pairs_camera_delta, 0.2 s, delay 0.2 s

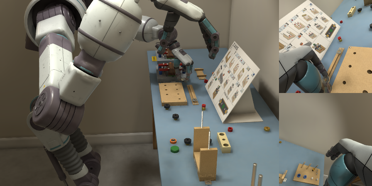R 131 -122 1064, 5 90 43, 97 6 -24, 119, tips 21 -14 152, 30 130 154, 6 130 155. L 240 -81 2090, 3 90 43, -79 -24 56, 9, tips 21 -37 153, 23 -77 155, 9 -55 79. Base. Camera 1696, -3 -91 -42

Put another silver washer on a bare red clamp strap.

R: position x=+0 y=+0 z=-1 rotation rx=-0.1 ry=+0.0 rz=+0.0 thumb thumb_x=+0 thumb_y=+0 thumb_z=+0 index index_x=+0 index_y=+0 index_z=+0 middle middle_x=+0 middle_y=+0 middle_z=+0 | L: position x=-40 y=-49 z=+74 rotation rx=+0.3 ry=+15.5 rz=+7.7 grip=-9 thumb thumb_x=+1 thumb_y=-7 thumb_z=-1 index index_x=+1 index_y=+8 index_z=-2 middle middle_x=+0 middle_y=+0 middle_z=+0 | base forward=+0 left=+0 turn_left=+0.0
